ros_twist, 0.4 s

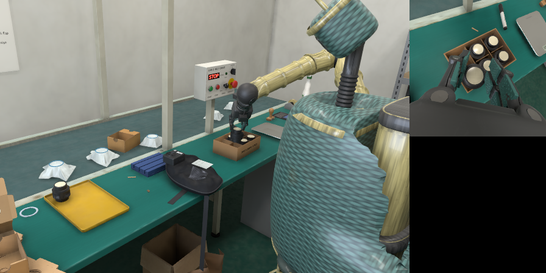R 634 -247 923, 49 -37 -79, -60 -80 0, 42. Base. Camera -347 876 1462, 67 -63 -38, -67 -74 4

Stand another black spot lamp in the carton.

twist: {linear: {x: 0.006, y: -0.004, z: -0.029}, angular: {x: 0.00, y: 0.00, z: 0.02}}
gripper: {position: 0.032}
cmd_vel: {linear: {x: 0.000, y: 0.000}, angular: {z: 0.000}}
